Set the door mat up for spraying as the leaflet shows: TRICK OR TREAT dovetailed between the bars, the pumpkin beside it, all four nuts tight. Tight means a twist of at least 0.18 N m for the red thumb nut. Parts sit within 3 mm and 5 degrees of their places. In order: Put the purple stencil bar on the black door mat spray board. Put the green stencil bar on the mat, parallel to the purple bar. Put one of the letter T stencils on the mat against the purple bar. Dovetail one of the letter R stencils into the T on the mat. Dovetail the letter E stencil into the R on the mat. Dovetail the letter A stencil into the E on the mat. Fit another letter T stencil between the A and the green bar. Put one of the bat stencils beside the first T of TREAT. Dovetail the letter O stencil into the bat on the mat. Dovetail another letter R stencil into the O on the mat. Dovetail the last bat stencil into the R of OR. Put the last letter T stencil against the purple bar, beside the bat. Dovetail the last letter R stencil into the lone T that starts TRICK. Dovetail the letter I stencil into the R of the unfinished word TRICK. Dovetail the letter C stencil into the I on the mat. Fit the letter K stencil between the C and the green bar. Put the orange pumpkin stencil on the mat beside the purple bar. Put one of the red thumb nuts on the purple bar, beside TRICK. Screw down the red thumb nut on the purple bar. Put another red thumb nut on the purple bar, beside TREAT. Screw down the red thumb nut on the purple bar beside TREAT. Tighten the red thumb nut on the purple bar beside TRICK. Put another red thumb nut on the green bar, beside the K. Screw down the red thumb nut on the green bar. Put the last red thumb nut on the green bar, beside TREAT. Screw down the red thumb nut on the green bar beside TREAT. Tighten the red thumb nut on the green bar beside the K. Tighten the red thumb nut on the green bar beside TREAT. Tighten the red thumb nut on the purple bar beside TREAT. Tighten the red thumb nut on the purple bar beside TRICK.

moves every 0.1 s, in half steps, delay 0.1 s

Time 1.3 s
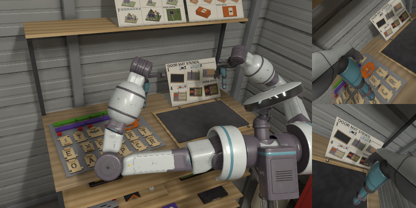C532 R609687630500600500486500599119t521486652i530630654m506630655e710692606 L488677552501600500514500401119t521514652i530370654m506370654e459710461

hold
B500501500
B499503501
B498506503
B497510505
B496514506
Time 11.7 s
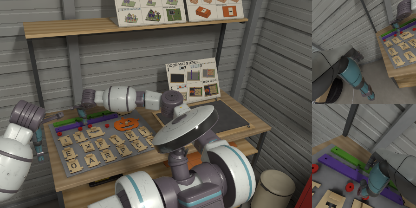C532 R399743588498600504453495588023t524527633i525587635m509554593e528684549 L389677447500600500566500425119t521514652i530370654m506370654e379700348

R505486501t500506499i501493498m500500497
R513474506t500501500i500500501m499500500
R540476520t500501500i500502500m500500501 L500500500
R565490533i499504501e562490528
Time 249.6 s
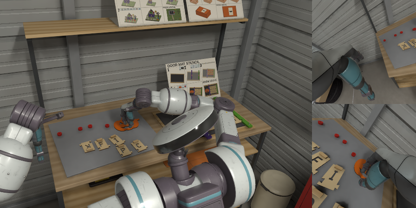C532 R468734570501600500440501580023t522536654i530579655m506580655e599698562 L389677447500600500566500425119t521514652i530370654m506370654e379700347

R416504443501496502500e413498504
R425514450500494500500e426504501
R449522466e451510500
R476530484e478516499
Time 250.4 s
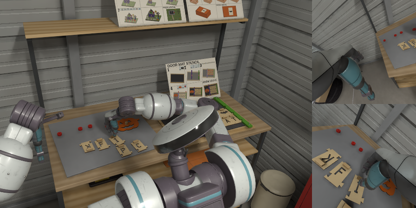C532 R449739558500600500437500577023t522536654i530579655m506580655e577700563 L389677447500600500566500425119t521514652i530370654m506370654e379700347

R498514501500502500500
R499528503
R499534503
R500530500
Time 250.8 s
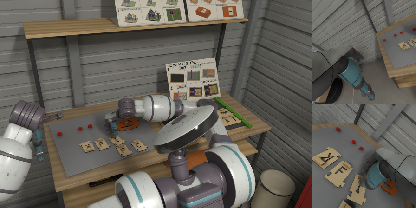C532 R449743558500600500437500578023t522536654i530579655m506580655e577702563 L389677447500600500566500425119t521514652i530370654m506370654e379700347

R500518500502500499500
R500506500
Rt499504500i500496500m500495500
Rt500506500i500495500m500494500
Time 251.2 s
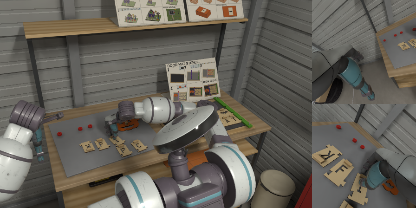C532 R449745558501600500437500578022t522537654i530579655m506580655e577704563 L389677447500600500566500425119t521514652i530370654m506370654e379700347

Rt500506500i500495500m500494500
Rt500507500i500494500m500494500
Rt500507499i500494500m500498499
Rt500508499i500499500m500499499
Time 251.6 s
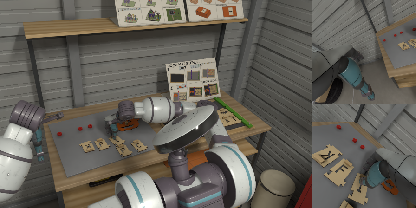C532 R449745558501600500437501578012t522541654i530573655m505573656e577704563 L389677447500600500566500425119t521514652i530370654m506370654e379700347

Rt500508499
Rt500507498i500494498m500496499
Rt501515495i500486496m501492498
Rt503524491i499480493m501489496
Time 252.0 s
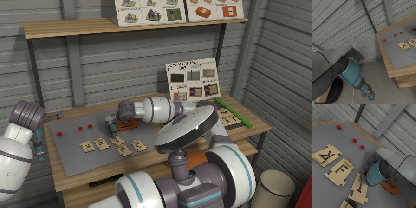C532 R449745558501600500437500578008t521544654i530573655m505573655e577704563 L389677447500600500566500425119t521514652i530370654m506370654e379700347

R500498500t503526489i499481492m501490495
R500482500e501484502
R504458502i500482493m500491496e504472502
R511434507t503527490e513464502
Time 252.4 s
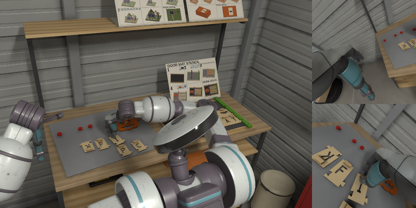C532 R449743558501600500437500578006t521544653i529570655m506571654e577702563 L389677447500600500566500425119t521514652i530370654m506370654e379700347

R530432519e529466501
R555452537500504500500e559478501
R575478550e574494499
R587492557500504500500e591502496
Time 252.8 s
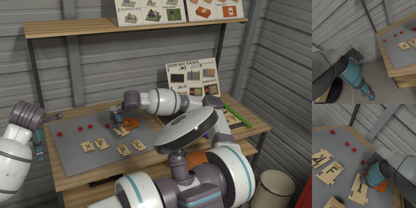C532 R457731564500600501439500579006t521544653i530570655m505571655e584696563 L389677447500600500566500425119t521514652i530370654m506370654e379700347

R590500560500506500500e594506492
R589498558e593504488
R591500557499504498500e591504484
R592500559499506498500e589504481
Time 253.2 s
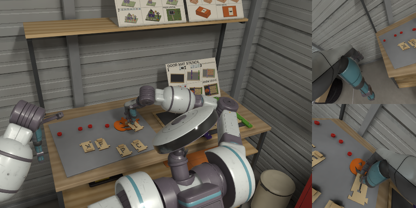C532 R477731576500600501441499581006t521544653i530570655m505571655e604697562 L389677447500600500566500425119t521514652i530370654m506370654e379700347

R590500560e587502477
R590500560500504500500e585502474
R589500558500506500500e579502473
R589500558500506500500
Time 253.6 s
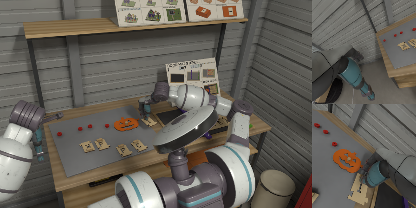C532 R499731591500600500445500583006t521544653i530570655m505571655e627698555 L389677447500600500566500425119t521514652i530370654m506370654e379700347

R590500560500504500500
R590500560499504498500
R590500560499506498500e565498468
R590500560500506500500e557496467
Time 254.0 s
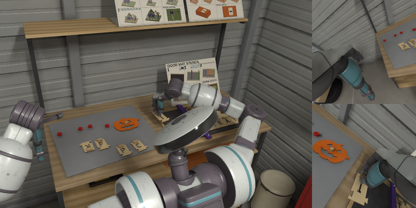C532 R516731602501600500447500585006t521544653i530570655m505571655e638699550 L389677447500600500566500425119t521514652i530370654m506370654e379700347

R589500558500504500500e553500468
R590500560500504500500e553500468
R590502560500506500500e545498470
R590500560502506499500
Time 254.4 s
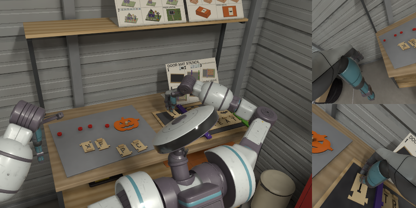C532 R536731615500600500450500587006t521544653i530570655m505571655e650698543 L389678447500600500566500425119t521514652i530370654m506370654e379700347

R589496558502504499500
R591502557500504500500
R590500560500506500500
R590500560
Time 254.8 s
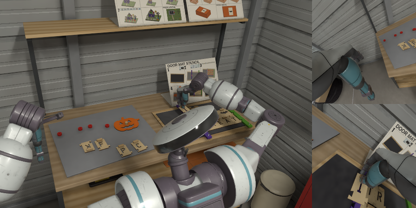C532 R556731627500600500453500588006t521544653i530570655m505571655e657699537 L389677447500600500566500425119t521514652i530370654m506370654e379700347

R590500560502504499500e524492481
R589500558502506499500
R589498558502506499500
R589500558500506500500
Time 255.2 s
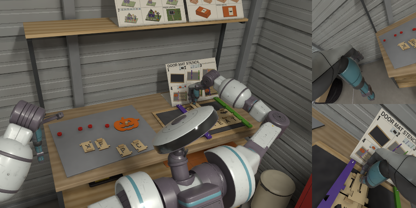C532 R576730640501600500456500590006t521544653i530570655m505571655e662698534 L389677447500600500566500425119t521514652i530370654m506370654e379700347

R582514553
R564534543503504501500
R541544529
R519544512
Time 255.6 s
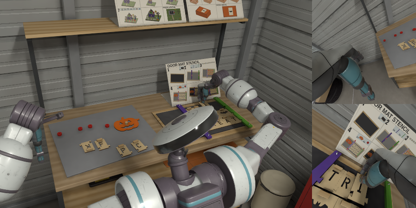C532 R592735650500600500459500591006t521544653i530570655m505571655e663700533 L389677447500600500566500425119t521514652i530370654m506370654e379700347

R505530501
hold
R500500500500500500500
hold
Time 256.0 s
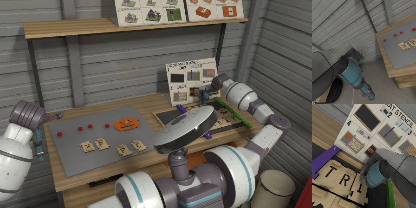C532 R593740651500600501459499591006t521544653i530570655m505571655e664702532 L389677447500600500566500425119t521514652i530370654m506370654e379700347

hold
R500502500
R500504500499500498500e498490504
R500508500e498496501
R498508501e498502501
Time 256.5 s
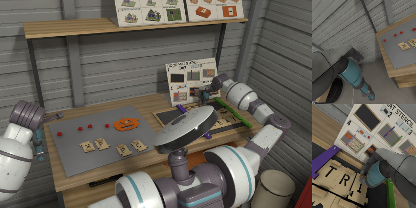C532 R594741651501600500459500591006t521544653i530570655m505571655e664701532 L389677447500600500566500425119t521514652i530370654m506370654e379700347

R499512498e498502504
R499510498
R498506501
R498504501
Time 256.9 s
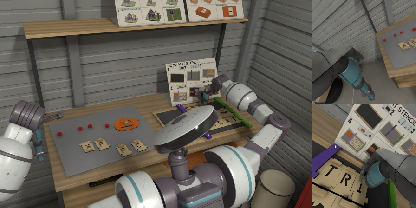C532 R593743651501600500459500591006t521544653i530570655m505571655e664701532 L389677447500600500566500425119t521514652i530370654m506370654e379700347

R500504500
hold
R500500500
hold
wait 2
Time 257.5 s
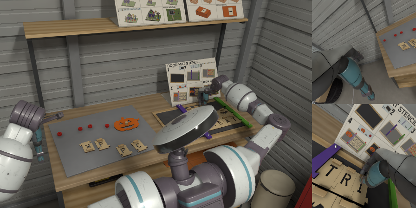C532 R593743651501600500459500591006t521544653i530570655m505571655e664701532 L389677447500600500566500425119t521514652i530370654m506370654e379700347

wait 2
Rt502516495i499489496m501495498
Rt500503499i500498499m500499499
Rt500499500i500501500m500501500
R500500500
Rt500499500i500501500m500501500
Rm500501500
Rt500496500i500504500m500504500
Rt500494500i500507500m500506500
Ri500505500m500504500
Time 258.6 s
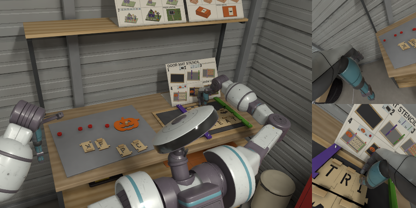C532 R593743651501600500459500591014t521540654i530574655m505575655e664701532 L389677447500600500566500425119t521514652i530370654m506370654e379700347

Rt500498500
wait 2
Rt500501500
R500498500
hold
R500496500
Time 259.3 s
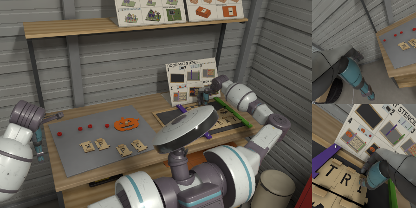C532 R593743651501600500459500591021t521537654i530578655m505578655e664701532 L389677447500600500566500425119t521514652i530370654m506370654e379700347

R500490500t500499500i500501500m500501500
R499476498
R489464490
R470456474
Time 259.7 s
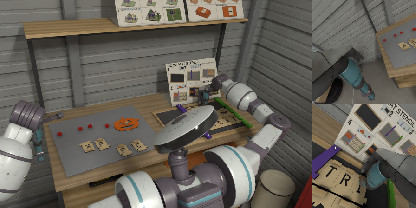C532 R593740651501600500459500591022t521537654i530579655m505579655e664701532 L389677447500600500566500425119t521514652i530370654m506370654e379700347

R451460455499498498500
R434478437499496498500
R423496428498496501500
R419502425498496501500e502494499
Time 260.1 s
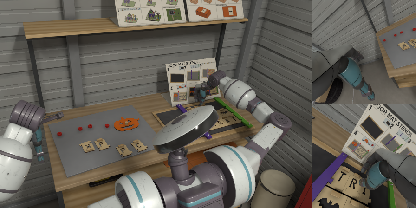C532 R583733642501600500458500591022t521537654i530579655m505579655e664700532 L389677447500600500566500425119t521514652i530370654m506370654e379700347

R419500425
R418498423498496501500
R418502423498496501500
R419502425500496500500
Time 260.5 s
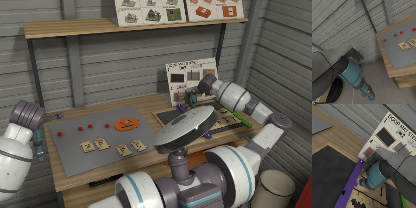C532 R565733626501600500456500590022t521537654i530579655m505579655e664699532 L389677447500600500566500425119t521514652i530370654m506370654e379700347

R419500425498496501500e482496516
R419500425498496501500e476494519
R419500425498496501500e472500524
R419502425498496501500e467502527
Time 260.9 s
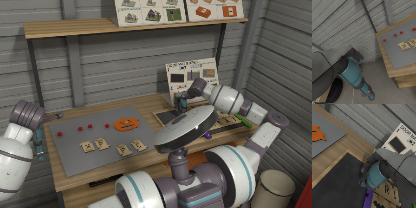C532 R548733610501600500454500589022t521537654i530579655m505579655e661699535 L389677447500600500566500425119t521514652i530370654m506370654e379700347

R419500425499496498500e460500531
R417496426500496500500e453498534
R418502423498496501500e453500534
R419500425498496501500e446498535
